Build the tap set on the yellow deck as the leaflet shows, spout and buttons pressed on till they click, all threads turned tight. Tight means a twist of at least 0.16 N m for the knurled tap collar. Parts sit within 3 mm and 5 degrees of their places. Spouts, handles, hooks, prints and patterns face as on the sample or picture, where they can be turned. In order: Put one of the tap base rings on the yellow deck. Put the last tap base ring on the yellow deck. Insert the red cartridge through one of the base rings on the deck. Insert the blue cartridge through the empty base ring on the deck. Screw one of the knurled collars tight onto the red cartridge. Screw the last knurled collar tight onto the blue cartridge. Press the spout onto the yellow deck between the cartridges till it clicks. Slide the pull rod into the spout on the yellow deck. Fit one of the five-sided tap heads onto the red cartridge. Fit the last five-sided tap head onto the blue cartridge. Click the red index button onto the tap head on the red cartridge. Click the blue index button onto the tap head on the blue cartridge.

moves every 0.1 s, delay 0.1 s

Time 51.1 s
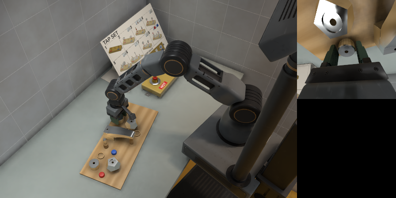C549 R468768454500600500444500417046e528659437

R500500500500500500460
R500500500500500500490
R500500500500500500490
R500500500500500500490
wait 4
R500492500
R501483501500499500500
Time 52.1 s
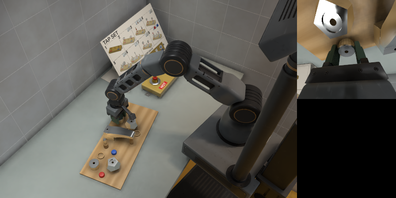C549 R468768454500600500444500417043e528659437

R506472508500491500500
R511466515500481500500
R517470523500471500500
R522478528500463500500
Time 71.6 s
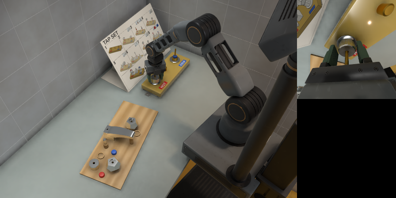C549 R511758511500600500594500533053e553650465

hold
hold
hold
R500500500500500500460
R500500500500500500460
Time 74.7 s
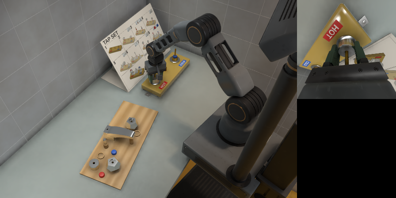C549 R512758511500600500403499474042e553650465

R499500500500560500500
R499500500500559500500
R499500500500560500500
R499500500500560500500
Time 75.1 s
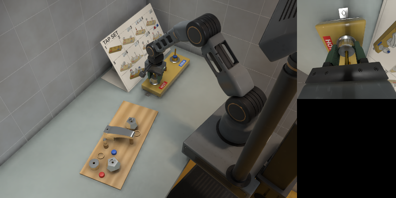C549 R512758511500600500418500557042e553650465

R499500500500560500500
R499500500500559500500
R499500500500557500500
R499500500500553500500
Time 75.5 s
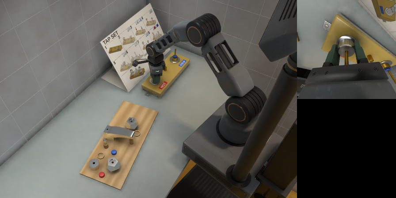C549 R512758511500600500493500600042e553650465

R499500500500543500500
R499500500500529500500
R499500500500516500500
R499500500500507500500
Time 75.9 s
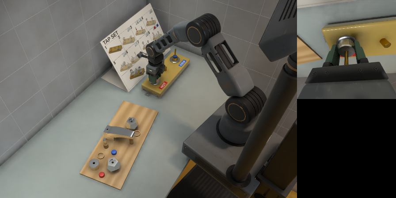C549 R512758511500600500552500585042e553650465

hold
hold
R499500500500500500510
hold
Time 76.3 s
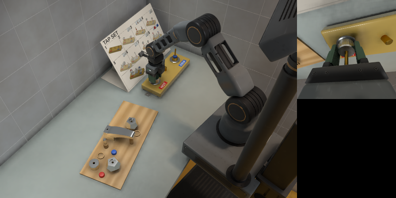C549 R512758511500600500557500582042e553650465

hold
hold
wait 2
R500500500500499500500
R500500500500494500500
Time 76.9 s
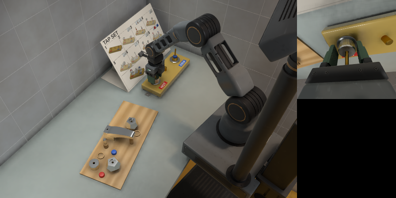C549 R511759511500600500557500582052e553650465

R501500500500485500500
R500500500500472500500
R500500500500459500500
R500500500500449500500
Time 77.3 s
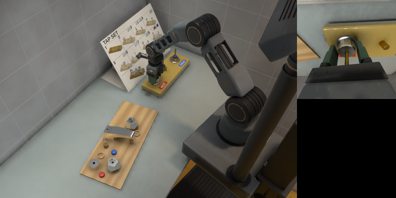C549 R511759511500600500537500593052e553650465

R500500500500444500500
R500499500500443500500
R500500500500442500500
R500500500500441500500
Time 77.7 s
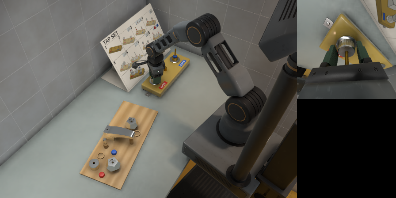C549 R511758511500600500459500591052e553650465

R500500500500441500500
R500500500500441500500
R500500500500443500500
R500500501500446500500
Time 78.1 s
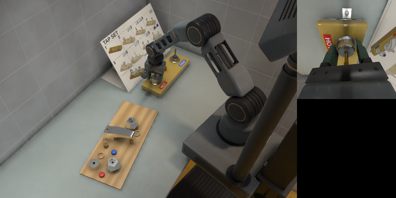C549 R511759511499600500404499527052e553650465

R500500501500452500500
R500500500500466500500
R500500500500479500500
R500500500500490500500
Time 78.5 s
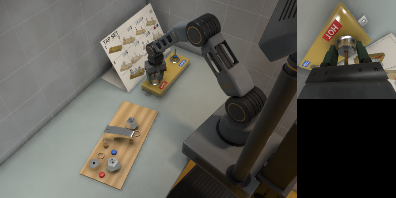C549 R511759512499600500408499460052e553650465

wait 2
R500500500500500500460
R500500500500500500460
R500500500500500500460
hold
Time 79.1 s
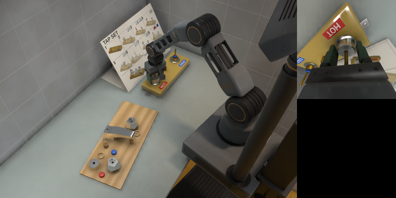C549 R511759512499600500413499451052e553650465

hold
R500500500500500500460
R500499499500500500490
R500499499500500500490
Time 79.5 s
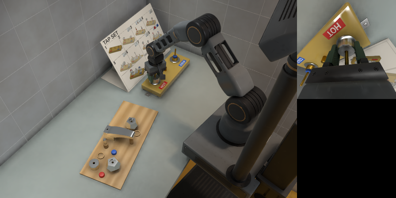C549 R511759512499600500413499451043e553650465

R500499499500500500490
hold
R500499499500501500500
R500499499500506500500
R500499499500513500500
R500500499500526500500
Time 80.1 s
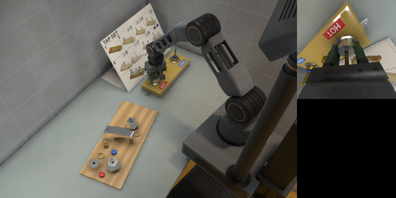C549 R511759512499600500411499454042e553650465

R500500499500538500500
R500500499500547500500
R499500499500553500500
R499500499500555500500
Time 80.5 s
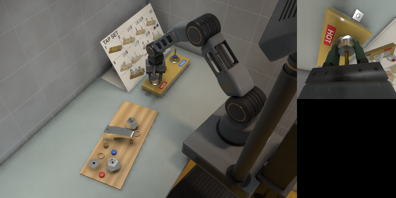C549 R512759512499600500400499504042e553650465

R499500499500556500500
R499500499500556500500
R499500499500555500500
R499500500500551500500
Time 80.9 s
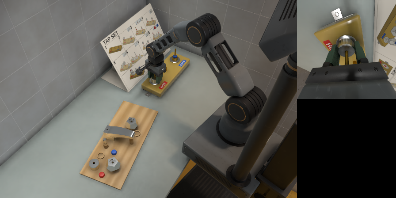C549 R512759512500600500434499576042e553650465

R499500500500546500490
R499500500500534501490
R500500500500522501490
R501500500500511500500
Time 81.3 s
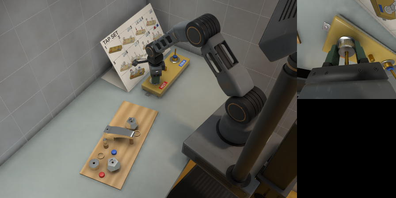C549 R511759511500600500491500600044e553650465

R500500500500505500500
hold
hold
hold
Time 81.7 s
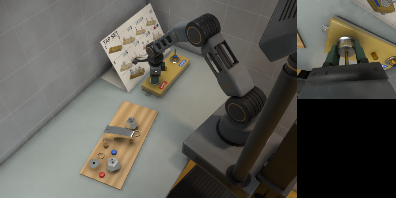C549 R511759511500600500500500600043e553650465

hold
R500500500500501500514
hold
hold
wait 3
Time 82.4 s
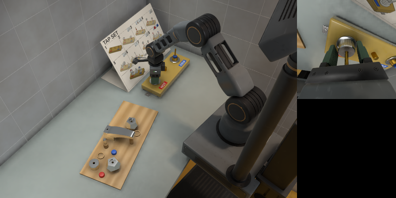C549 R511759511500600500500500600057e553650465

hold
hold
R500492500
R500481500
R499466498500499500503
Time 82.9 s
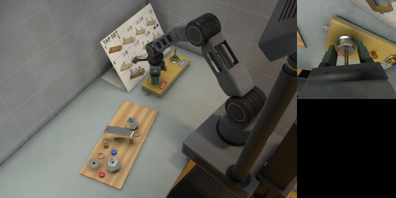C549 R511756512500600500501500600057e553649464

R496456492500495500500
R487461474500482500500
R476476456500469500500
R470491446500462499500
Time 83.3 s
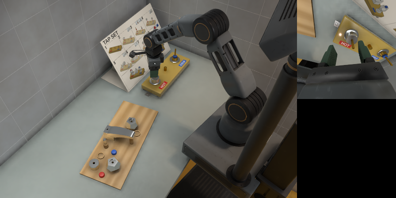C549 R507740504499600500482499598060e557640457

R469500444500460499500
R470504443499460500500
R469505443499460500500
R469505443499460500500
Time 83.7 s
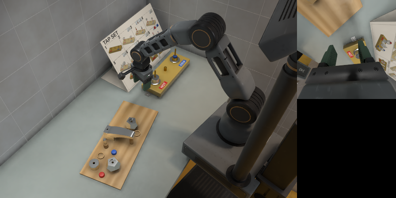C549 R494740480500600500430500572060e552637445

R469505443500460500500
R469504443500460501500
R469504444499460500500
R468505444499460500500
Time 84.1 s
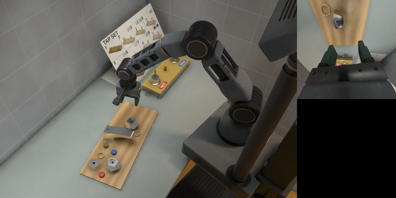C549 R480742455500600500402500519060e546639435

R468505443499460500500
R469504443500461500500
R469504443500460501500
R469505443499460501500
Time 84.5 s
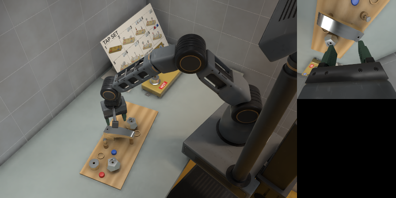C549 R466743430500600500408500461060e537644425

R469505443499460500500
R469505444500461500500
R470508445500461500500
R474517454499467500500
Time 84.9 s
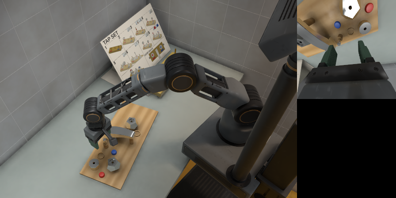C549 R453746405500600500447500415060e529654414

R480525465499475500500
R489525481499486501500
R496518494
R499509501
